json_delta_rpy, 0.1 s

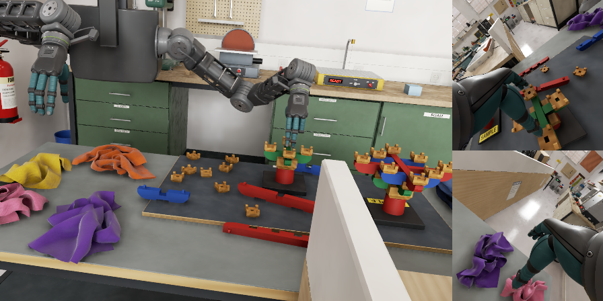R 635 5 304, 0 0 -100, 100 0 0, 96, tips 15 -12 123, 21 106 124, 4 106 125, -13 107 122. L 397 630 181, 1 0 -100, -99 15 -1, 96, tips 15 10 124, 24 -104 125, 6 -103 125, -10 -41 65. Base. Camera 1573 373 549, -94 5 -34, 2 100 7

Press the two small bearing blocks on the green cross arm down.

{"left": {"position": {"x": -2.6, "y": 0.4, "z": -6.1}, "rotation": {"roll": -0.1, "pitch": 0.0, "yaw": 0.2}}}
